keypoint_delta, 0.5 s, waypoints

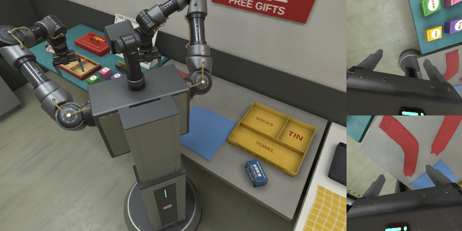R -156 707 973, 0 100 0, 94 0 35, 110. L -601 736 1017, 0 100 0, 94 0 35, 110. Base. Camera 979, -3 74 67, 100 4 0

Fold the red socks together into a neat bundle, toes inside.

R503501502499499500499500500 L502500503499500500499500500 B500500397
